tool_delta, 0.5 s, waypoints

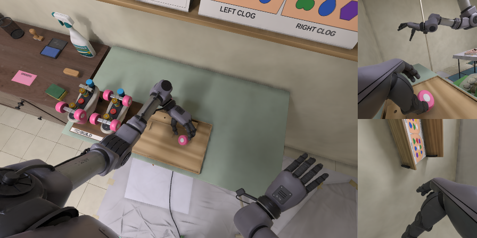R 369 570 44, 82 44 37, 18 -80 57, 96, tips 15 -12 123, 26 105 124, 5 106 125, -16 106 122, -40 102 103. L 20 789 227, 13 81 -57, -85 39 36, 60, tips 14 -9 124, 24 -84 126, 5 -84 125, -11 -40 66, -27 -38 59. Base. Head 33 69. Camera 869, 0 93 36, 100 0 0

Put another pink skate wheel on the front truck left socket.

R500500500t500500500i500500500m500500500r500500500 L494505512499500500501t500500500i500500500m500500500r500500499l500500500 B500500500 E499500
